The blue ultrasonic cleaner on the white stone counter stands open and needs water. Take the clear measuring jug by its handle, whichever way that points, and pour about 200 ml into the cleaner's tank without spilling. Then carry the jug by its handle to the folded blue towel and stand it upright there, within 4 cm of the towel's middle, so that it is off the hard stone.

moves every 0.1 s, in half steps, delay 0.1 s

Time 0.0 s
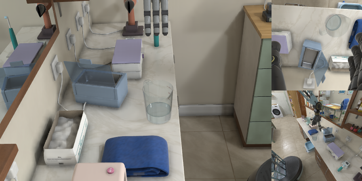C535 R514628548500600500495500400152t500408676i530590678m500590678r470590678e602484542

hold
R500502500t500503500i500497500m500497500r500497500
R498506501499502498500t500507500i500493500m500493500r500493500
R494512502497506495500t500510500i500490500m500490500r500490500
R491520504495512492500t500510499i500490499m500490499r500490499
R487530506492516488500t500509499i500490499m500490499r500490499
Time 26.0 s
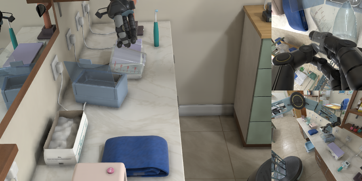C535 R483653557517579441526554580000t500493673i530493673m500513678r470492673e564545553

hold
hold
hold
hold
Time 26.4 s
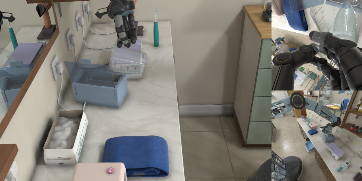C535 R483653557517579441526554580000t500493673i530493673m500513678r470492673e564545553

hold
hold
hold
hold
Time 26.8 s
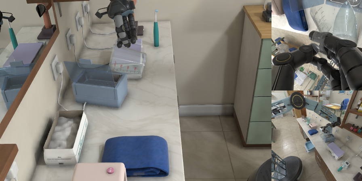C535 R483653557517579441526554580000t500493673i530493673m500513678r470492673e564545553

hold
hold
hold
hold
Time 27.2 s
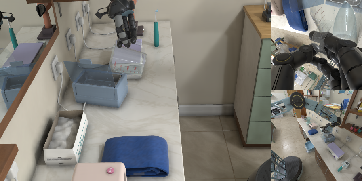C535 R483653557517579441526554580000t500493673i530493673m500513678r470492673e564545553

hold
hold
Re506498520
Re511498536
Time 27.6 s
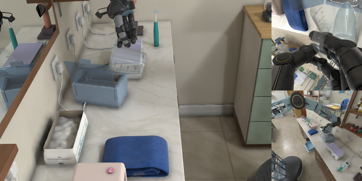C535 R483653557517579441526554580000t500493673i530493673m500513678r470492673e564545553

R502498503e512496540
Re514496543
R501496502e514498543
R501496502500500500500e511502536
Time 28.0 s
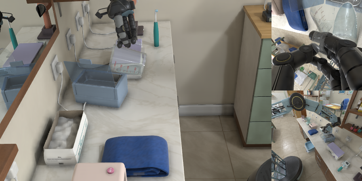C535 R483653557517579441526554580000t500493673i530493673m500512677r470492673e567544560

Re513502535
Re512506533
Re512504533
Re513506535
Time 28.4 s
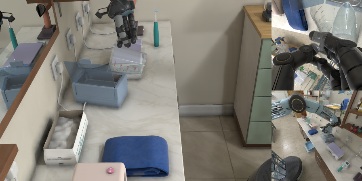C535 R483653557517579441526554580000t500494673i530493673m500512677r470492673e570545567

R500498500e511506531
R504502502499500503500m500476488r500501501
R507502500500500507500
R513506499500502512500
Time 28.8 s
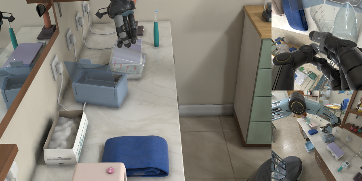C535 R484654557516579441525554580000t500494673i530493673m500512677r470491673e572546573

R519508497501502516500
R525512498501502521500
R531516497503502527500
R537518495503502531500
